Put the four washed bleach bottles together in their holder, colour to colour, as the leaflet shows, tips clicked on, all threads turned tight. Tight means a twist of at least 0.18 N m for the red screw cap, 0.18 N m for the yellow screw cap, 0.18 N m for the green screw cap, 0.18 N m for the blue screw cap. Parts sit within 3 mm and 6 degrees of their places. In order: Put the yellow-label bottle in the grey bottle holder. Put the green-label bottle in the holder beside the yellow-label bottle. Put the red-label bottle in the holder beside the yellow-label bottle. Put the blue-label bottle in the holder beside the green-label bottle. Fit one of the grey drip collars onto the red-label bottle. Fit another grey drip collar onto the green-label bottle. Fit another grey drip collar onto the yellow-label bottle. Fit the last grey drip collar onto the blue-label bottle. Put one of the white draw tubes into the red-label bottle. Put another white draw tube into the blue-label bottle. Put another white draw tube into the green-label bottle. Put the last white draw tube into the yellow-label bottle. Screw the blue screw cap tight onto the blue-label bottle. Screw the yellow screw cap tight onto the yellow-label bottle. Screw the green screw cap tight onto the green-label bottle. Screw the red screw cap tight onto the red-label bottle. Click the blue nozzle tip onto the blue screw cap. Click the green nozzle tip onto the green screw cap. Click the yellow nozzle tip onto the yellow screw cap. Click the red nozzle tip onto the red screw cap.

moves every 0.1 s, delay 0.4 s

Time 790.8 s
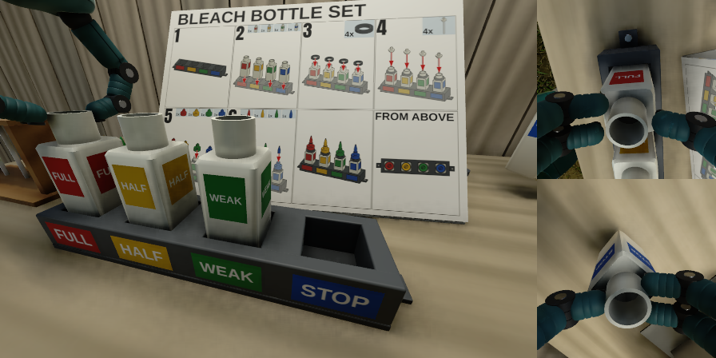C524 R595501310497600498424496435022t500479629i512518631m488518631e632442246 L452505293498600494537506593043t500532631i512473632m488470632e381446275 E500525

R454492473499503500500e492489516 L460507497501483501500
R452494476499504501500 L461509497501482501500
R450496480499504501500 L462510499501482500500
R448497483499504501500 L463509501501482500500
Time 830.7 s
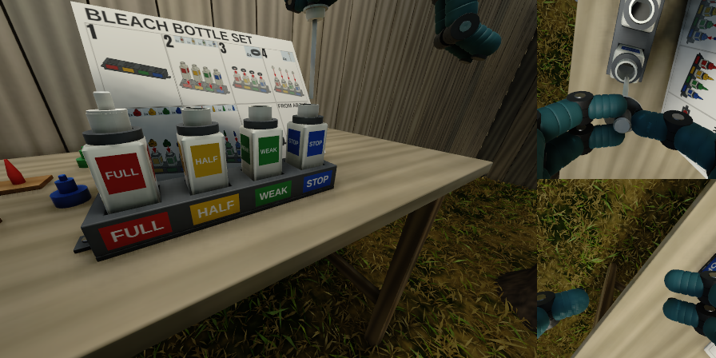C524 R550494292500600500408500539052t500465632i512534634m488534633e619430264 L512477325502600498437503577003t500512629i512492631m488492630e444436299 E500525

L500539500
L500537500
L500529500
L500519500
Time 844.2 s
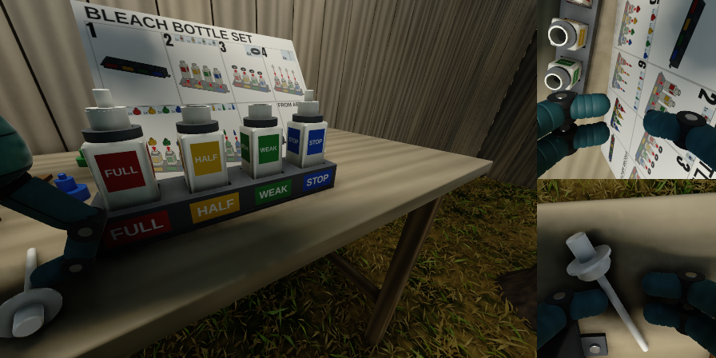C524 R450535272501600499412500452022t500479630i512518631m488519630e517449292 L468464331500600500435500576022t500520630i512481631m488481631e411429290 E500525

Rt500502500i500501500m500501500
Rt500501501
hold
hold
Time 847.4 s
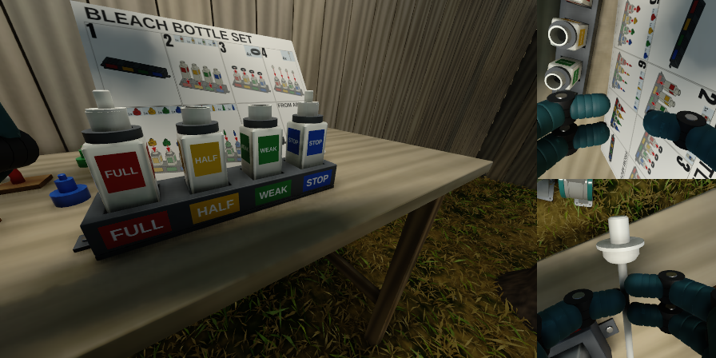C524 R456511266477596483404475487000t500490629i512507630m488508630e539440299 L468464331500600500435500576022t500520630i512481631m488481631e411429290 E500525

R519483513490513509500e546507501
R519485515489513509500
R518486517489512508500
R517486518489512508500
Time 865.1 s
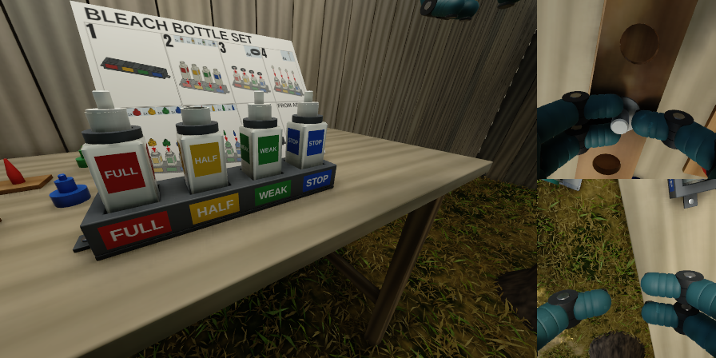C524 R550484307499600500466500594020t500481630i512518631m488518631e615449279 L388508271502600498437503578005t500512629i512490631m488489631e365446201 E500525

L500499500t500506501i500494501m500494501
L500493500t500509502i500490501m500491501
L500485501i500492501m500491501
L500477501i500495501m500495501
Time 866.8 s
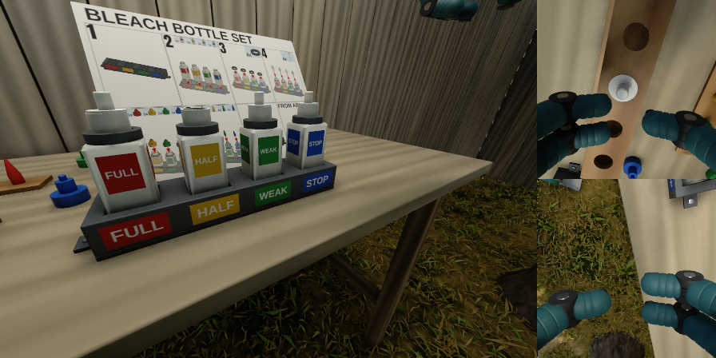C524 R550484307499600500466500594020t500481630i512518631m488518631e615449279 L388498271502600497437503578018t500518629i512483630m488483631e365446202 E500525

L500509500t500496501e499504499
L500503500i500504500m500505500
Lt500497500i500503500
Lt500501500i500501500m500501500
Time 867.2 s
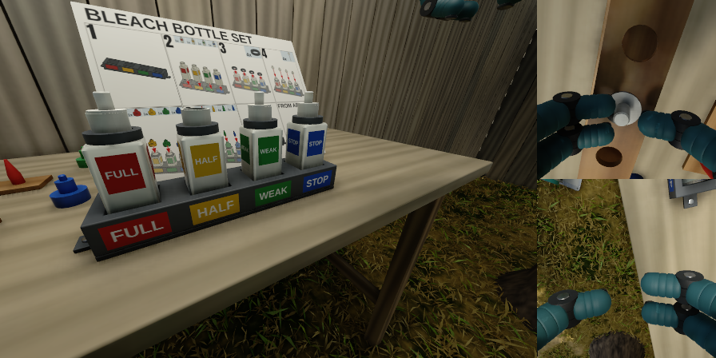C524 R550484307499600500466500594020t500481630i512518631m488518631e615449278 L388508270502600497437504578013t500516629i512486630m488486630e365446201 E500525

Lt500499498i500501499m500502498
Lt500498498i500502499m500503498
Li500501499m500502499
L500500500500499500500t500501500i500498500m500499500
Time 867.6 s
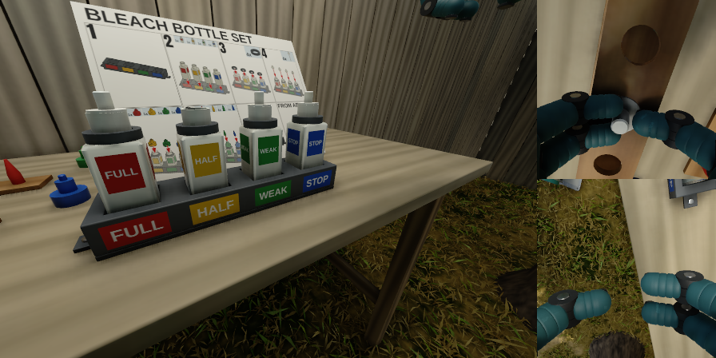C524 R550484307499600500466500594020t500481630i512518631m488518631e615449279 L388508270502600497437503578006t500512629i512490630m488489631e365446201 E500525

L500499500t500506501i500493501m500494501
L500493500t500508502i500491501m500491501
L500485501i500492501m500492501
L500477501t500504501
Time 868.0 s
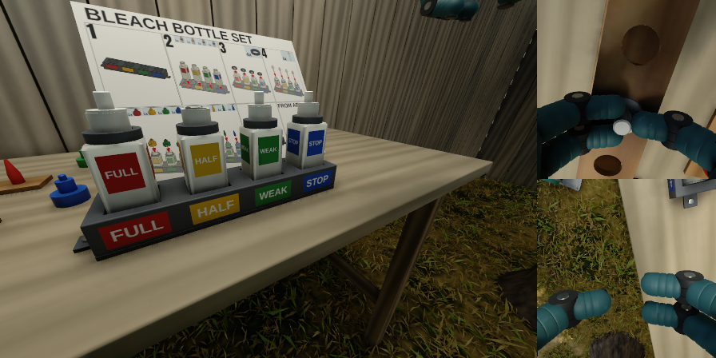C524 R550484307499600500466500594020t500481630i512518631m488518631e615449278 L388508270502600497436503577004t500512628i512491629m488490630e365446201 E500525

L500473501
L500477501
L500483501
L500491501
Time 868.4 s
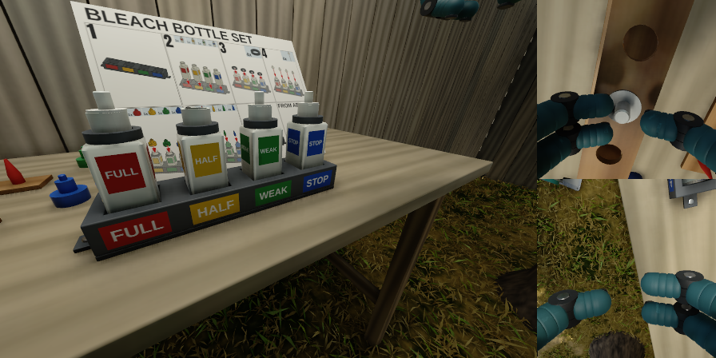C524 R550484307500600500466500594020t500481630i512518631m488518631e615449278 L388502270502600497436503577020t500519629i512482631m488482631e365446201 E500525

hold
L500500500
hold
L500502500t500496500i500504500m500503500
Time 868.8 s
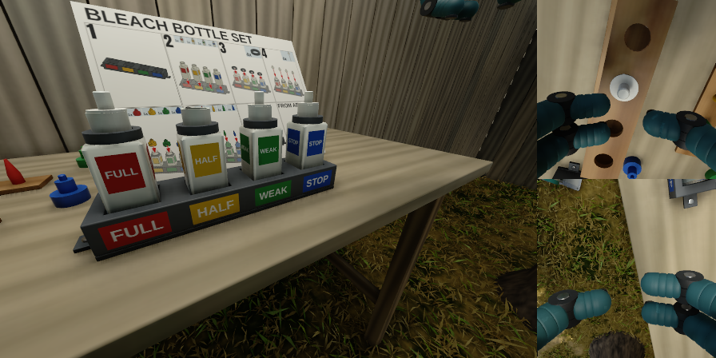C524 R550484307500600500466500594020t500481630i512518631m488518631e615449279 L387495271502600497436503577022t500520630i512481631m488481631e365446202 E500525

L500508499501500500500t500497499i500502499m500502499
L500516499t500497500i500503500m500503500e500505495
L500522499t500499499i500501499m500501499
L500525499t500498500i500503500m500503500
L500523499t500497500i500505500m500505500
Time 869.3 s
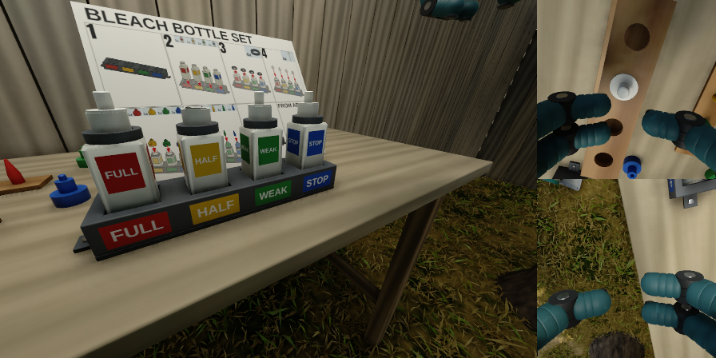C524 R550484307499600500466500594020t500481630i512518631m488518631e615449278 L388496271502600498436503577018t500518629i512483631m488483631e365446202 E500525

L500517500t500496501
L500509500i500504500m500505500
Lt500497500i500503500
Lt500500499i500501499m500501499
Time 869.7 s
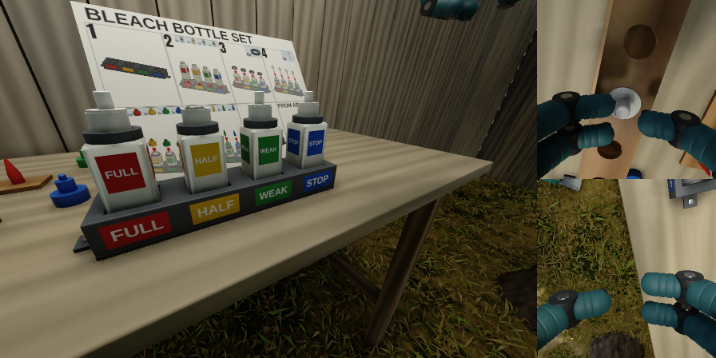C524 R550484307499600500466500594020t500481630i512518631m488518631e615449279 L388506270502600498436503577013t500516629i512486630m488486630e365446201 E500525

Lt500498498i500502499m500502499
hold
Lt500499500i500501500
Li500501500
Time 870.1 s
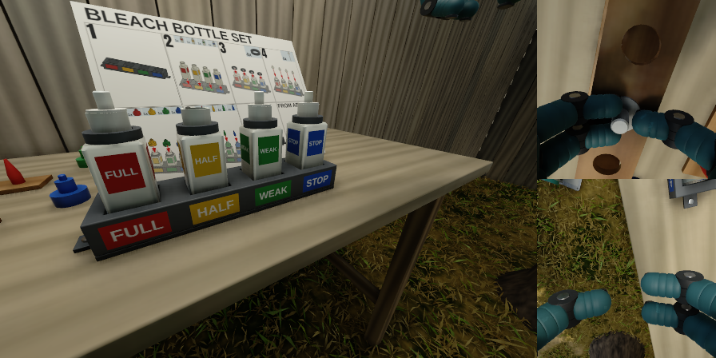C524 R550484307499600500466499594020t500481630i512518631m488518631e615449279 L388508270502600498436503577006t500512629i512489630m488489630e365446201 E500525

Lm500501500
L500498500t500499500
L500492500i500501500
L500484500m500502500
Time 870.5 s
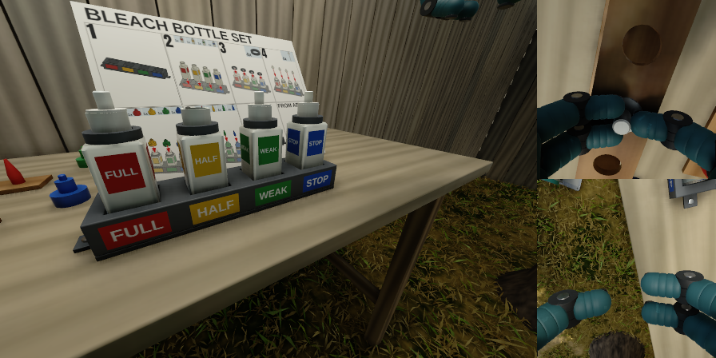C524 R550484307499600500466500594020t500481630i512518631m488518631e615449279 L388508270502600498436503577004t500511628i512491630m488490630e365446201 E500525

L500470500e499503501
L500458501t500498499i500502500m500502499e498503504
L501450501m500502499e497501509
L505450502t500497498i500502499
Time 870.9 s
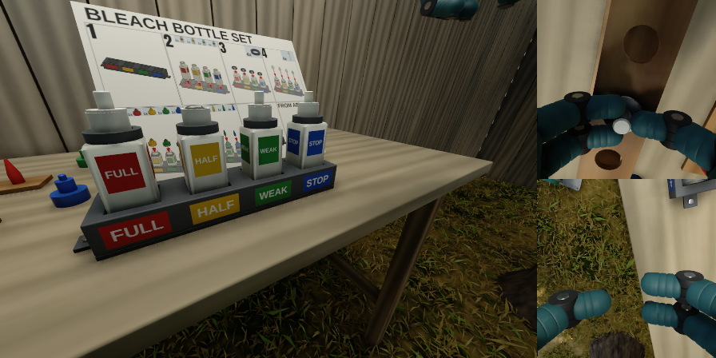C524 R550484307500600500466500594020t500481630i512518631m488518631e615449279 L388505270502600498436503577003t500511628i512491630m488491630e365446200 E500525

L521463510500501500500m500502499
L539480519t500497499i500502499m500503499
L549489524t500498500i500501500
L551492524499501499500
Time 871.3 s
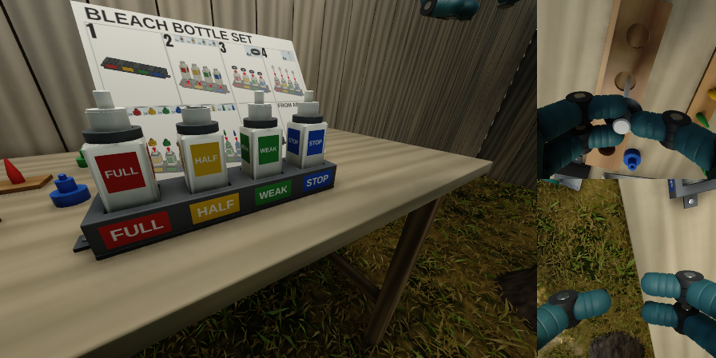C524 R550484307500600500466499594020t500481630i512518631m488518631e615449279 L388485271502600499436502577002t500510628i512492630m488491630e364446204 E500525

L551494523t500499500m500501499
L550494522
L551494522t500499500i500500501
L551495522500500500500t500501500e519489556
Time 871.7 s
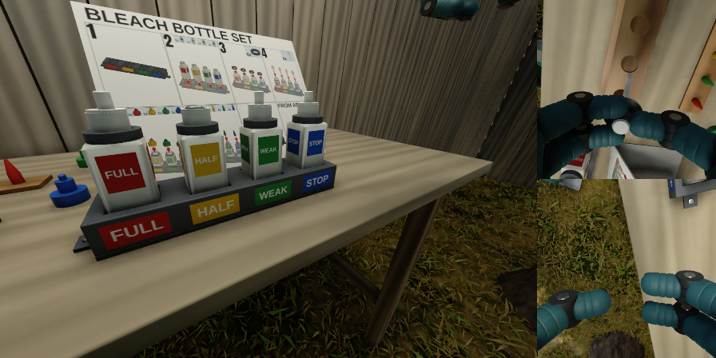C524 R550484307500600500466500594020t500481630i512518631m488518631e615449279 L407478280501600498437502578001t500510628i512492630m488492630e363441224 E500525

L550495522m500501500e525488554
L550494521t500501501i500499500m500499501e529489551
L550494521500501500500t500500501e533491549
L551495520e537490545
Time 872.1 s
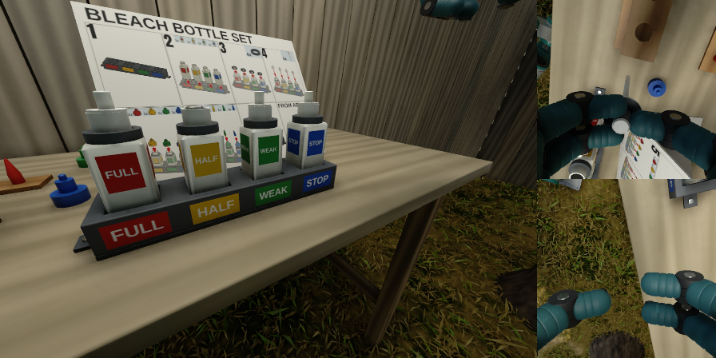C524 R550484307500600500466500594020t500481630i512518631m488518631e615449279 L432475291501600498437502578001t500510629i512492631m488492630e369436250 E500525

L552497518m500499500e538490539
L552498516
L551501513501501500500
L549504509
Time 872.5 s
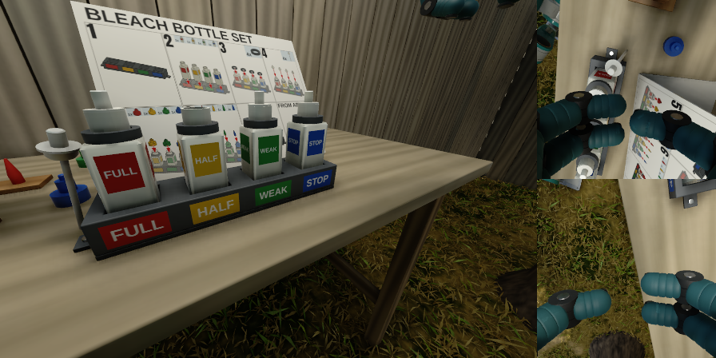C524 R550484307500600500466500594020t500481630i512518631m488518631e615449279 L453473300501600498438502579003t500511630i512491631m488491631e384431271 E500525

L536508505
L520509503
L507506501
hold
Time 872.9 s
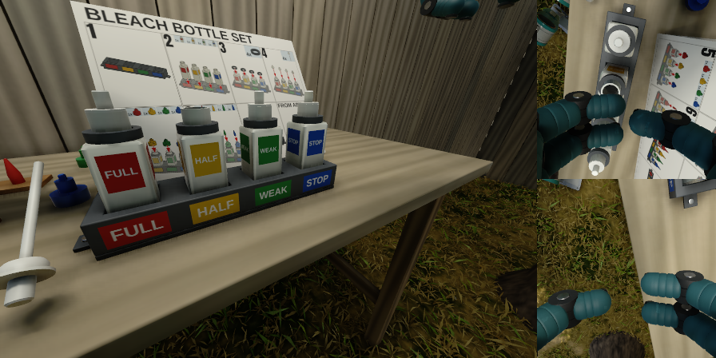C524 R550484307500600500466500594020t500481630i512518631m488518631e615449279 L475474305500600498439501579003t500511630i512491631m488491631e403429286 E500525

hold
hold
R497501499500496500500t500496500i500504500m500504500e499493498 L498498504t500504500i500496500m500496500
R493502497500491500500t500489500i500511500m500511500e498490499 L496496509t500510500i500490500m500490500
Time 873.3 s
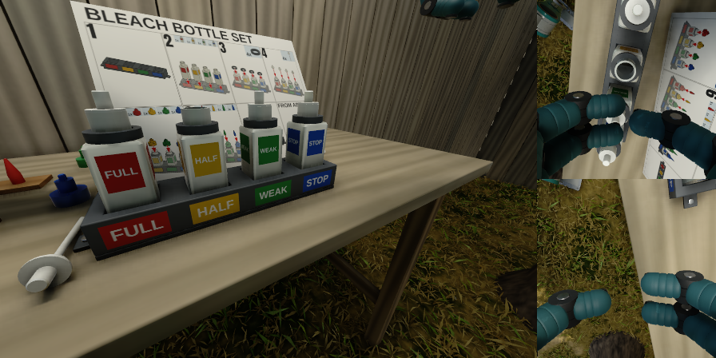C524 R550484307500600500466500594020t500481630i512518631m488518631e615449279 L478476305501600499439501579003t500511630i512491631m488491631e407429289 E500525

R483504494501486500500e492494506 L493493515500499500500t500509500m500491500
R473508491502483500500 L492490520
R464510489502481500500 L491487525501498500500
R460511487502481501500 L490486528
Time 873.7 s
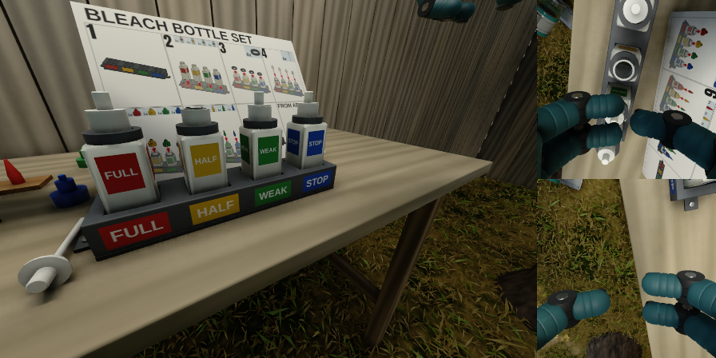C524 R549485306499600500460500592028t500477630i512521631m488522631e615447278 L477475307501600499439502579010t500514630i512488631m488487630e407429288 E500525

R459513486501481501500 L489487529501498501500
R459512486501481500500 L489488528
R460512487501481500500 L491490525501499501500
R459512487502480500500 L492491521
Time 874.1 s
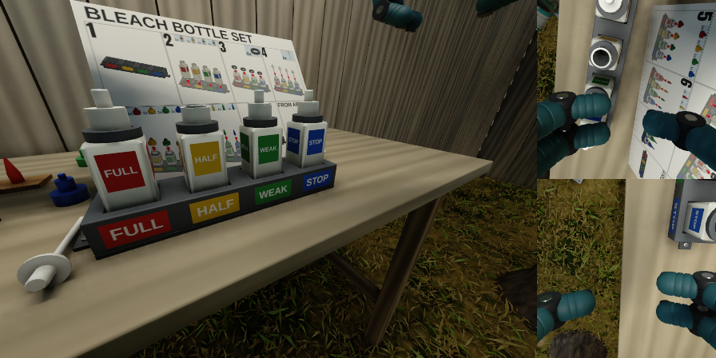C524 R534488302499600503437497577042t500470629i512529631m488529631e606448287 L473469317501600499437501578022t500520630i512481631m488481631e407429289 E500525

R459511487502481501500 L494494516501499500500
R460511487502481501500 L496497511
R461512487502481500500e461503512 L498499505500499500500
R460512486502481500500
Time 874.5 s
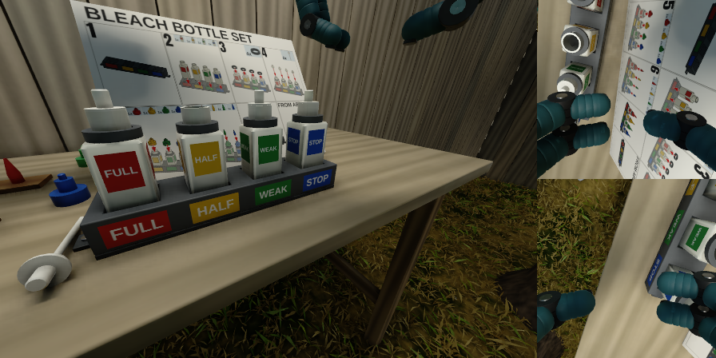C524 R516493296498600504417496556042t500470630i512529631m488529631e590451296 L469465328500600500436500576022t500520630i512481631m488481631e410428290 E500525

R461511486502481500500
R462512486502481500500 L500501500
R463512487502481500500
R463513487503481499500
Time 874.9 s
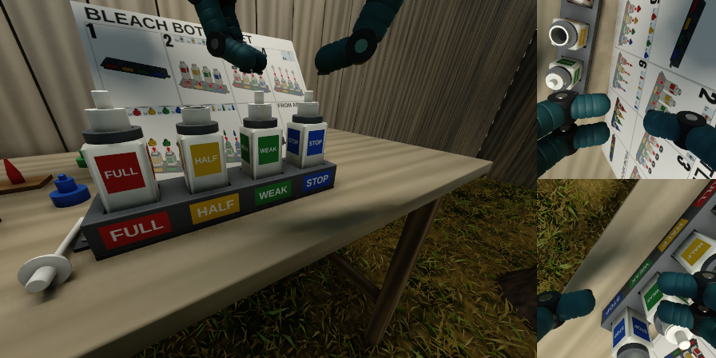C524 R499499290497600507405495530042t500470630i512529631m488529631e573453302 L468464331500600500435500576022t500520630i512481631m488481631e411429290 E500525

R465515486503481499500
R466516485502481500500
R469518485502481500500
R470520485503481499500
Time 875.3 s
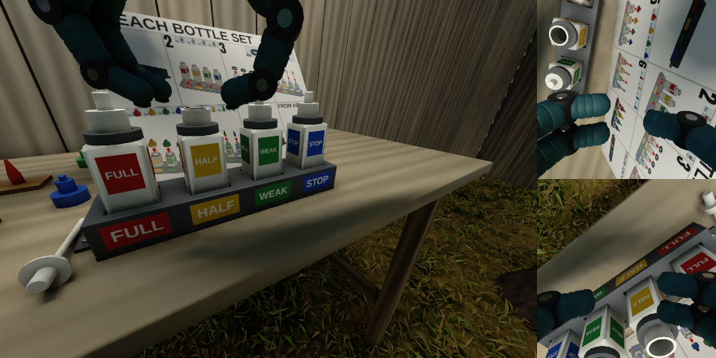C524 R482504284496600509400496501042t500470630i512529631m488529631e555455304 L468464331500600500435500576022t500520630i512481631m488481631e411429290 E500525

R470523485503481499500
R471524485502482499500
R477521488502486499500
R483515492501490500500
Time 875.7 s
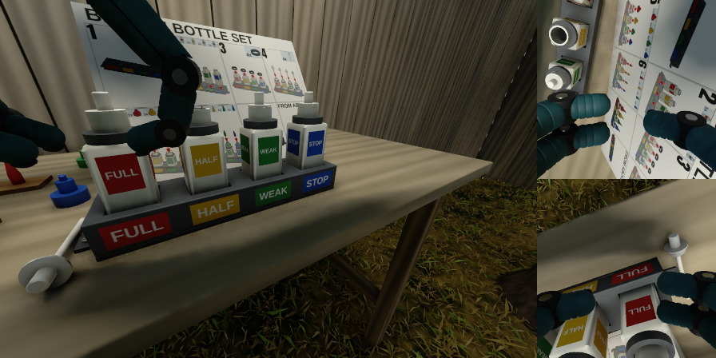C524 R467513277495599511405498469042t500470630i512529631m488529631e539459302 L468464331500600500435500576022t500520630i512481631m488481631e411429290 E500525

R490508496
hold
hold
hold
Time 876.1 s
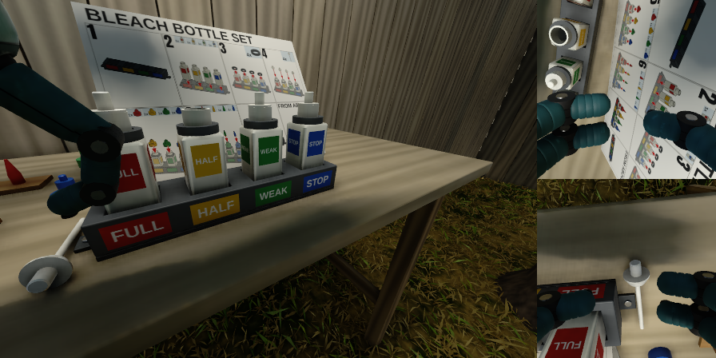C524 R457521273494599512413500451042t500470630i512529631m488529631e528463299 L468464331500600500435500576022t500520630i512481631m488481631e411429290 E500525

hold
R499510503501500500500
R499520505e502507501
R499524505
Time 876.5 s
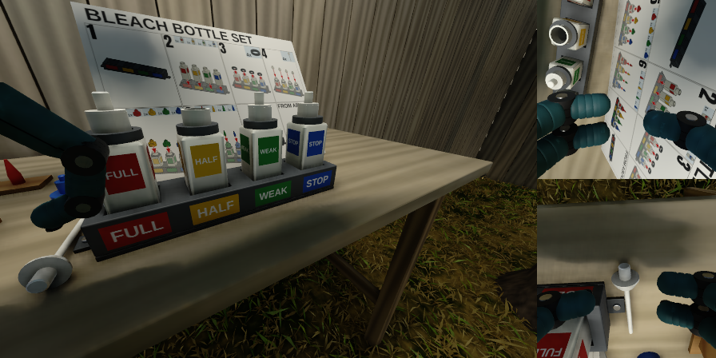C524 R457521272493599512413500451042t500470630i512529631m488529631e528464298 L468464331500600500435500576022t500520630i512481631m488481631e411429290 E500525

R499523505
R498521503
R498517502t500503500i500497500m500497500
R496510499500503500500t500505499i500498499m500498499
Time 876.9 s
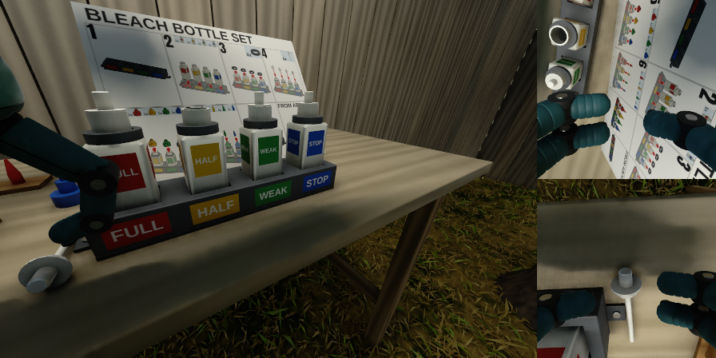C524 R457528274493599513413500451042t500470630i512529631m488529631e528466298 L468464331500600500435500576022t500520630i512481631m488481631e411429290 E500525

R492503497500506500500t500504500i500497500m500497500
R489500496500509500500t500502500i500499500m500499500
R487500495500510500500t500502499i500498499m500498499
R487500495500511501500t500498500i500499500m500499500
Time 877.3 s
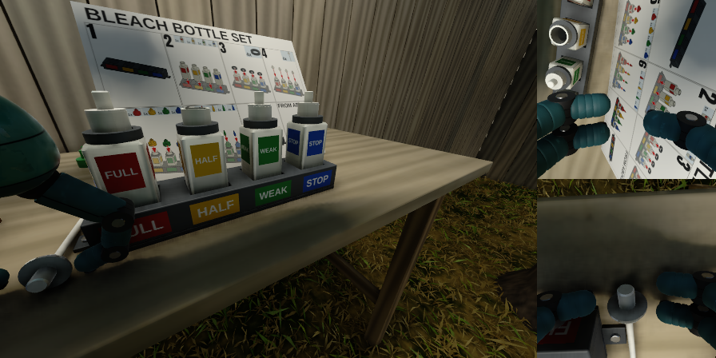C524 R455535275494599513412500453038t500472629i512527631m488527630e527471298 L468464331500600500435500576022t500520630i512481631m488481631e411429290 E500525

R487500495500511501500t500500499i500498500m500498500
R487500496500511500500t500502501i500497501m500498501
R486500496500512500500t500501500i500499500m500499500
R486499497500512500500t500503499i500498499m500498499
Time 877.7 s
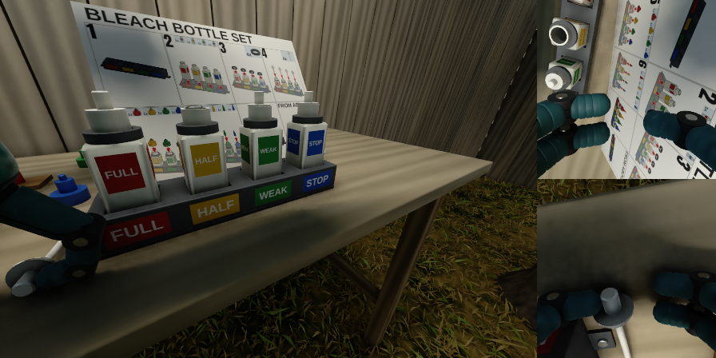C524 R450535273495599513406500466034t500474629i512525630m488526630e521471295 L468464331500600500435500576022t500520630i512481631m488481631e411429290 E500525

R486499498500512500500t500501500i500499500m500499500
R489500498500510500500t500501500i500498500m500499500
R492500498500507500500t500502501i500497501m500498501
R495500499t500501500i500499500m500499500
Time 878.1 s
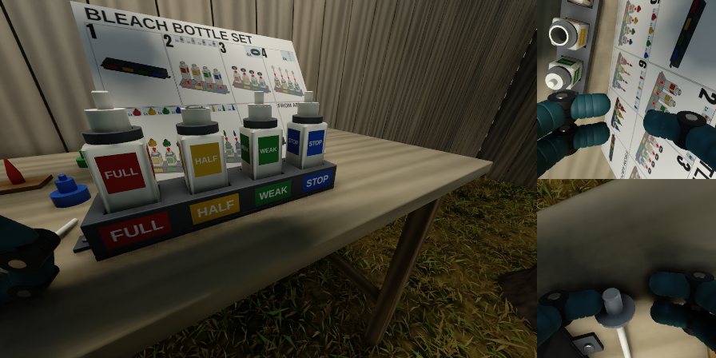C524 R444535271498599514401500483031t500475629i512523630m488524630e515472291 L468464331500600500435500576022t500520630i512481631m488481631e411429290 E500525

R498499500t500503499i500498499m500497499
R500492500t500499500i500499500m500499500
R501485500t500501500i500498500m500498500
R501481504499500500500t500500501i500500501m500500501
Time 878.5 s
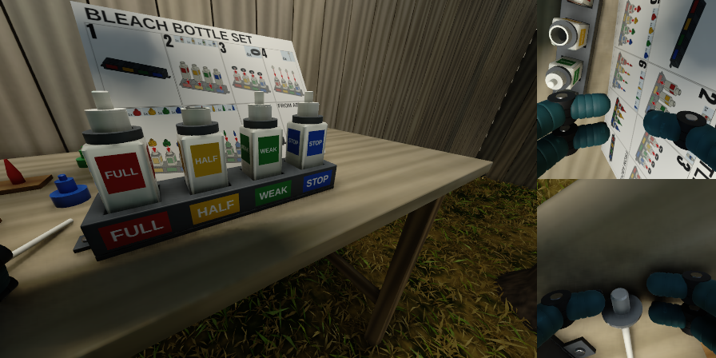C524 R441535271500599514400500494028t500477629i512521631m488522630e511473288 L468464331500600500435500576022t500520630i512481631m488481631e411429290 E500525

R502481509496500500500t500503499i500498499m500498499
R504484518492499500500t500500501i500499500m500500501e512493509
R505488524488498499500t500502499i500498499m500498499
R505492523489498499500t500502501i500499501m500498501
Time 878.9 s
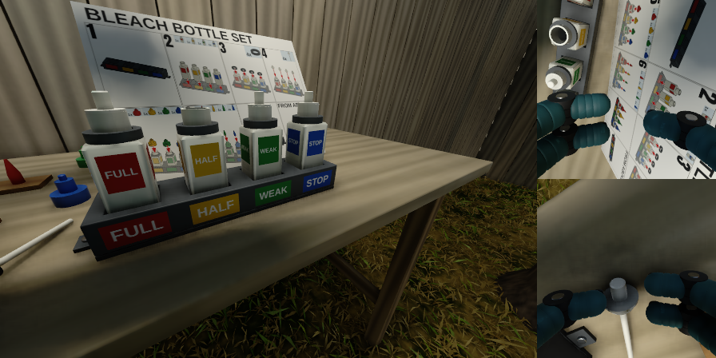C524 R441530271499599513400500494025t500478629i512520630m488521630e511470289 L468464331500600500435500576022t500520630i512481631m488481631e411429290 E500525

R504495517492499500500t500501500i500499500m500499500
R502497509496499500500t500501501m500499501
Rt500501499i500498499m500499499
Rt500501500i500500501m500499500
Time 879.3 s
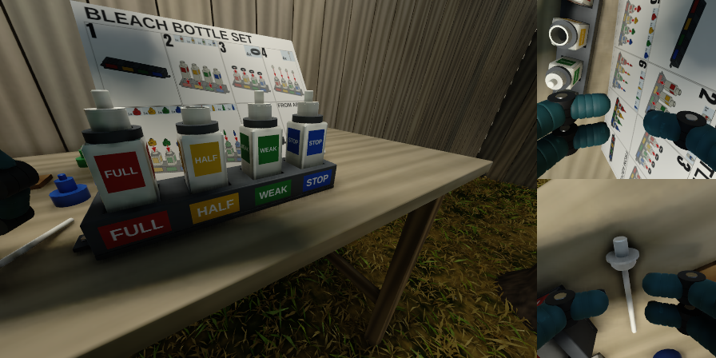C524 R443524279500600499400500492022t500480629i512518630m488519630e516469292 L468464331500600500435500576022t500520630i512481631m488481631e411429290 E500525

hold
R500502500t500502500i500499500m500498500
R498507500500502500500i500498499
R496513499501504500500
R496516499501504500500
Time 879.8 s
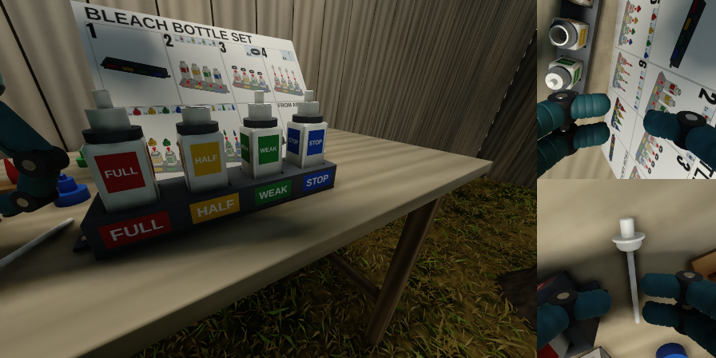C524 R443523282500600495400500491020t500481629i512518631m488518630e517469293 L468464331500600500435500576022t500520630i512481631m488481631e411429290 E500525

R497516499501503500500t500499500i500501500
R499515500t500501500i500499500m500499500
R500515500500501500500t500503499i500497499m500497499
R500513499t500505498i500496499m500496499
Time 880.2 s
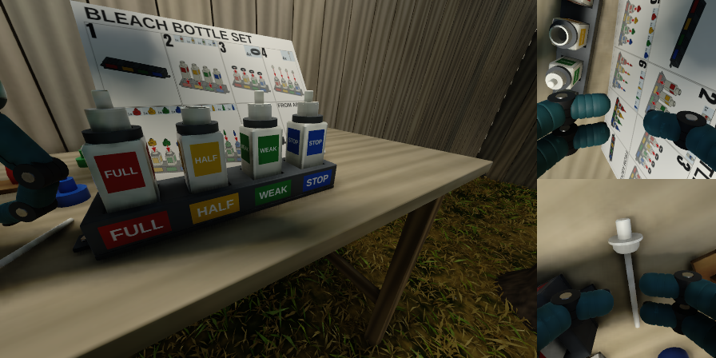C524 R442527281500600496400500494017t500483629i512516630m488517630e516471292 L468464331500600500435500576022t500520630i512481631m488481631e411429290 E500525

R500511499t500499501i500500501m500500501
R500507500t500498501m500502501
Ri500502501
hold
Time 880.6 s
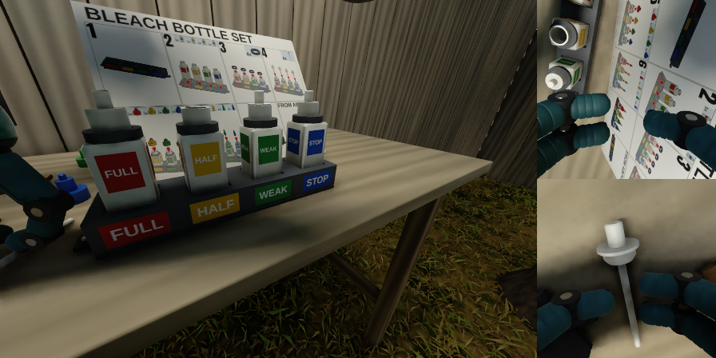C524 R442534281500600496400500497014t500484629i512515630m488515630e516475292 L468464331500600500435500576022t500520630i512481631m488481631e411429290 E500525

Rt500504500i500496500m500496500
Rt500506500i500495500m500495500
Ri500495500m500495500
Rt500504500i500495500m500495500
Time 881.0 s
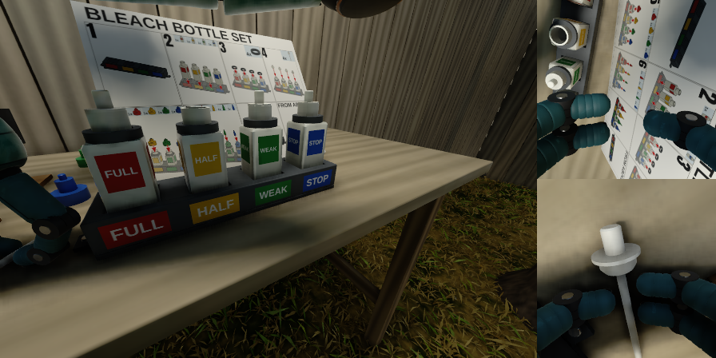C524 R442536281500600496400500497016t500483629i512515631m488516631e516476291 L468464331500600500435500576022t500520630i512481631m488481631e411429290 E500525

Rt500503500i500495500m500495500
Rt500498500i500495500m500498500
Rt500499499i500499499m500499499
Rt500502498i500499498m500498498
